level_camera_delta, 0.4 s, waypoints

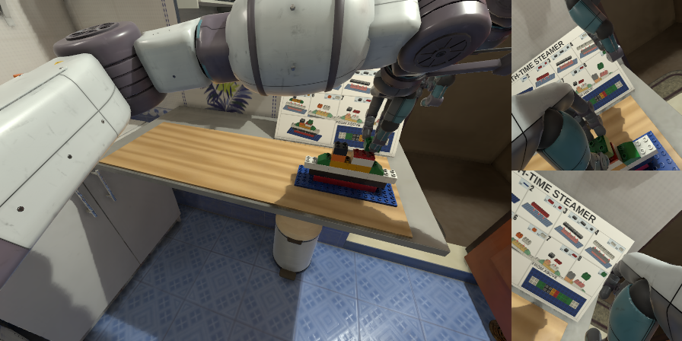R 424 174 513, 0 100 0, 33 0 94, 32, tips 24 22 137, 24 95 138, 9 55 92. L 275 226 412, 1 100 3, -31 3 -95, 25, tips 21 -34 153, 34 -79 155, 8 -80 154. Base. Head 11 38. Camera 386, 0 61 79, 100 0 0

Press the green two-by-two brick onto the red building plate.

R500500500500500500499t500500500i500500499m500499500 L498514501501501499486t504466487i497519494m499517493 B500500500
